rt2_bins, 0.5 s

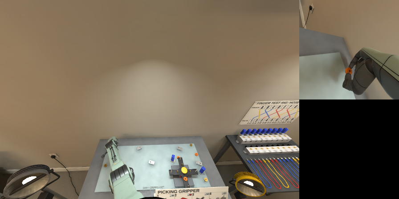R 657 367 53, 17 -20 -96, 77 64 0, 9, tips 23 35 129, 24 75 131, 8 53 81, -13 50 72. Base. Camera 117 6 1039, 80 5 -60, 7 -100 0

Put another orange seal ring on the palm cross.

0 127 121 151 128 128 130 241 128 128 128 128 128 128 128 128 128 128 128 128 128 128 128
